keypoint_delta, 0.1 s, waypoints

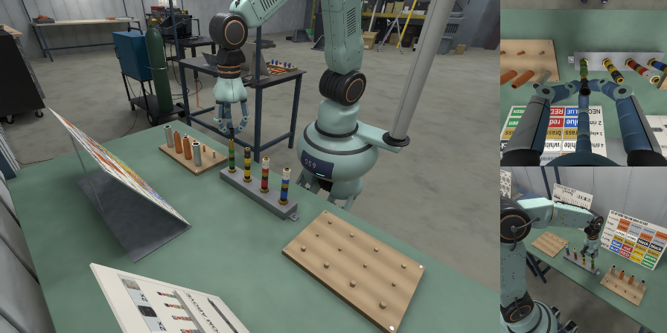R -51 316 664, 0 100 -1, 27 0 -96, 13, tips 0 -13 146, 14 8 146, -13 7 146. Base. Camera 496, 1 56 83, 100 -2 0

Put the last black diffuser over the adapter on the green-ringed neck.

R501502499502500490495500513t500510494i486493492m514494492 B500499500
